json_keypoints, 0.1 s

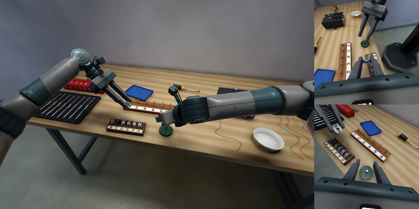R 610 -31 91, 62 31 -73, 44 -90 0, 52. L 653 140 142, -22 -68 -70, -96 27 4, 31. Camera 142 0 555, 77 0 -64, 0 -100 0
{"right": {"points": [536.1, -67.9, 177.9, 593.9, 1.2, 90.8, 626.0, -63.6, 90.7]}, "left": {"points": [679.7, 221.0, 225.9, 628.7, 146.6, 142.8, 677.8, 132.7, 140.8]}}

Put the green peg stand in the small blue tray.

{"right": {"points": [532.6, -79.3, 176.2, 581.9, 0.8, 89.8, 626.4, -74.3, 89.7]}, "left": {"points": [688.3, 216.1, 222.9, 635.8, 126.6, 159.6, 672.4, 114.5, 158.1]}}
